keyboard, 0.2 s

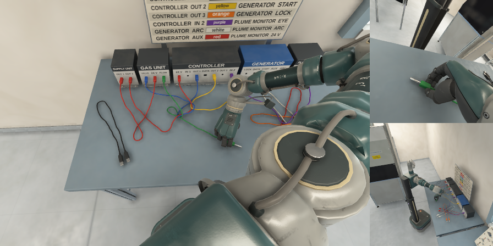R 170 623 272, 8 99 -10, -46 -5 -88, 7, tips 15 35 124, 24 59 125, 7 57 125, -10 40 64, -21 39 57. Base. Head -37 60. Camera 1440, 0 87 49, 100 0 0

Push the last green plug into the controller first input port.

> a1 r27 w1 q1 x7 ring 0 0 -2 little 1 1 -1
